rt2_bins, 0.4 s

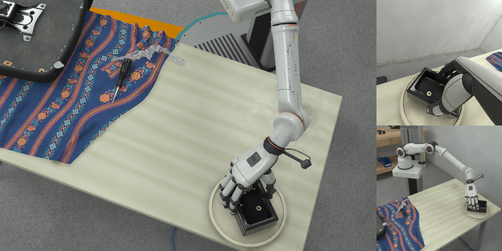R 428 791 67, 3 35 -93, 100 -5 1, 107, tips 21 5 178, 30 133 179, 6 133 178, -17 132 172, -39 134 152. Camera 899 1139 1563, -24 -39 -89, -91 42 6

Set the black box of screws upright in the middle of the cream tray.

0 129 130 123 116 128 128 82 129 128 128 128 128 128 128 128 128 128 128 127 128 128 128
